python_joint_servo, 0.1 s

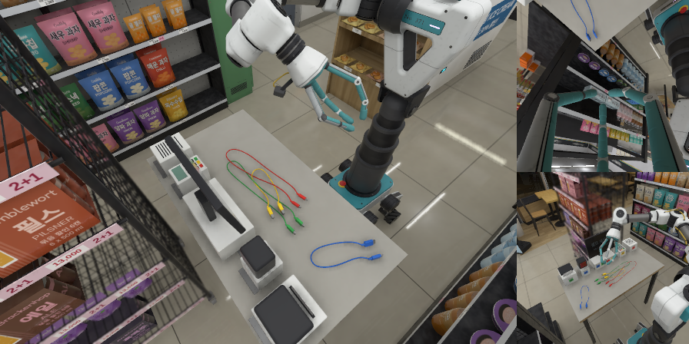R joints 102 35 -94 95 -38 69 32, 418 104 381, -39 64 -67, -90 -40 14, 26, tips 0 -20 200, 17 10 200, -17 10 200. Torso joints 340. Base. Camera 839 368 801, -30 -52 -80, -82 56 -6
arm.servo_j([1.785, 0.603, -1.644, 1.660, -0.663, 1.208, 0.554])
arm.gripper.move(0.026)
arm.move_thumb(0.000, -0.020, 0.200)
arm.move_index(0.017, 0.010, 0.200)
arm.move_middle(-0.017, 0.010, 0.200)
torso.move(0.340)
base.move(0.000, 0.000, 0.000)

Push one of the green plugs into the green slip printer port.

arm.servo_j([1.554, 0.718, -1.531, 1.645, -0.441, 1.021, 0.326])
arm.move_thumb(0.000, -0.019, 0.200)
torso.move(0.338)
